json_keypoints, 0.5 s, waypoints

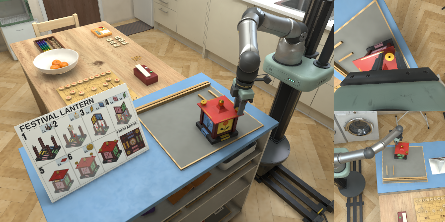R 670 194 158, 0 0 -100, 45 89 0, 34. Base. Camera 1401 706 858, -44 -62 -65, -82 58 1
{"arm": {"points": [670.4, 194.0, 278.4, 657.8, 169.8, 158.4, 682.2, 218.2, 158.3]}, "base": [0.0, 0.0, 0.000]}

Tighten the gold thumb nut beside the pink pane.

{"arm": {"points": [670.4, 194.5, 278.7, 670.2, 184.1, 158.7, 669.7, 204.3, 158.7]}}
